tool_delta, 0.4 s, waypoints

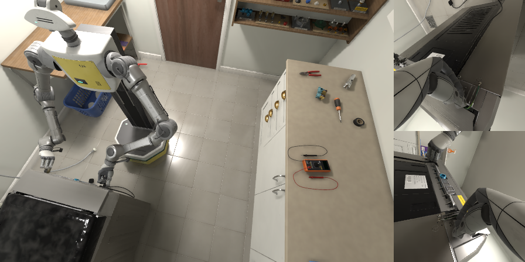R -906 1096 246, 1 19 -98, 74 -66 -12, 0, tips 18 43 123, 20 59 124, 7 47 76, -11 44 68. L -529 1098 159, 2 17 -98, 74 -66 -10, 0, tips 18 -42 123, 19 -57 124, 7 -47 75, -11 -44 67. Base. Camera 1090, 1 90 44, 100 -1 0

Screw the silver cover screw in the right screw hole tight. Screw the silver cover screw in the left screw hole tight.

R500500501490498535500t501507497i500496498m500500500r500500499 L501499500490498535500t501493497i501506497m500500500r500500500 B500500500
